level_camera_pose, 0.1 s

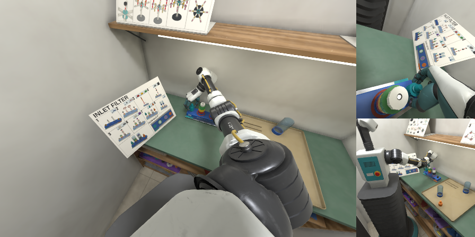R 100 595 589, 0 100 0, -93 0 -38, 37, tips 14 21 124, 24 73 126, 6 73 125, -10 40 66, -21 39 60. Base. Head -38 50. Camera 669, 1 78 63, 100 -1 0
R525649397500600500407500462037t500500500i500500500m500500500r500500500l500500500 B500500500 E500500

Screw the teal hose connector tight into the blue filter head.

R525649397500600500407500463037r500500499
